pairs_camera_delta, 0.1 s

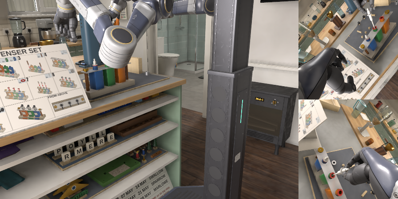R -214 -291 1216, 4 95 31, -100 2 9, 1, tips 15 35 124, 16 57 125, 7 46 63, -10 42 56, -22 42 51. L -290 -214 961, 3 95 32, 44 27 -86, 22, tips 17 -21 106, 16 -73 108, 6 -43 74, -10 -40 66, -22 -39 60. Base. Camera 1247, -3 -95 -32

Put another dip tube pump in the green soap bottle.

R: position x=+2 y=+36 z=+13 rotation rx=+0.0 ry=+0.0 rz=+0.0 grip=-1 thumb thumb_x=+1 thumb_y=+16 thumb_z=-5 index index_x=+3 index_y=-14 index_z=-6 middle middle_x=+0 middle_y=-1 middle_z=+0 ring ring_x=+0 ring_y=+0 ring_z=+0 little little_x=+0 little_y=+0 little_z=+0 | L: position x=+0 y=+0 z=+0 thumb thumb_x=+0 thumb_y=+1 thumb_z=+1 index index_x=+0 index_y=+0 index_z=+0 middle middle_x=+0 middle_y=+0 middle_z=+0 ring ring_x=+0 ring_y=+0 ring_z=+0 little little_x=+0 little_y=+0 little_z=+0 | base forward=+0 left=+0 turn_left=+0.0
